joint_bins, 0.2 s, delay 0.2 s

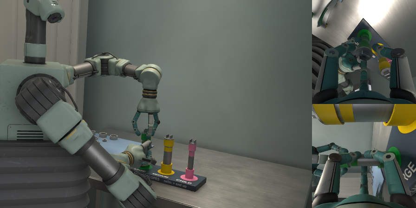R joints 46 9 -91 105 -26 -58 -49, 468 206 100, 70 71 0, -36 36 -86, 25, tips 0 -16 143, 13 1 141, -28 17 147. L joints 104 46 -101 110 -112 102 58, 465 222 166, -1 -2 -100, 89 46 -2, 47, tips 0 31 147, 27 -16 147, -27 -16 147. Torso joints 435. Base. Camera 33 -1167 520, 31 94 -16, 95 -30 8

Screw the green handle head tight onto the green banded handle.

128 128 128 128 128 128 128 17 128 128 128 128 128 128 128 128 128 127 128 129 128 128 128 133 61 128 126 128 127 129 128 130 130 128 128 128 128 128
